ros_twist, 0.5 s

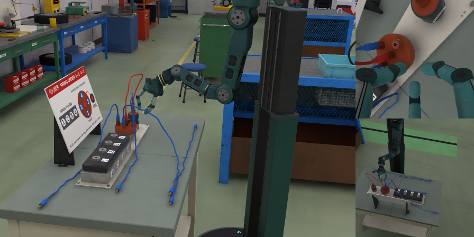R 451 -243 998, 41 -5 -91, -88 26 -40, 28, tips 0 -22 153, 19 11 152, -19 11 153. Base. Camera 806 1680 1659, -25 -91 -34, -97 25 3

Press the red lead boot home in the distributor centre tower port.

twist: {linear: {x: -0.031, y: -0.025, z: 0.004}, angular: {x: -1.48, y: 0.54, z: 0.66}}
gripper: {position: 0.029}
thumb: {thumb_x: 0.000, thumb_y: 0.000, thumb_z: 0.000}
index: {index_x: 0.000, index_y: 0.000, index_z: 0.000}
middle: {middle_x: 0.000, middle_y: 0.000, middle_z: 0.000}
cmd_vel: {linear: {x: 0.000, y: 0.000}, angular: {z: 0.000}}
